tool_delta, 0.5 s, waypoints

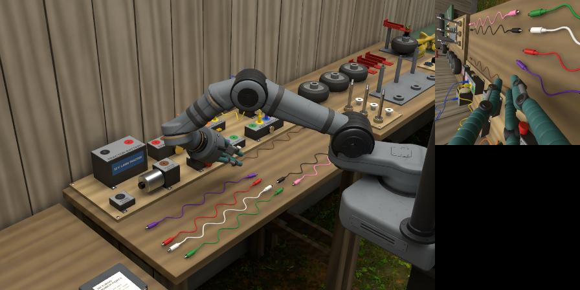R 67 863 1413, 58 61 55, 31 45 -83, 21. Base. Camera 937, 0 50 87, 100 -1 0

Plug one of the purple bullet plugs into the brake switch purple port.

R494509520505504489500 B500500500
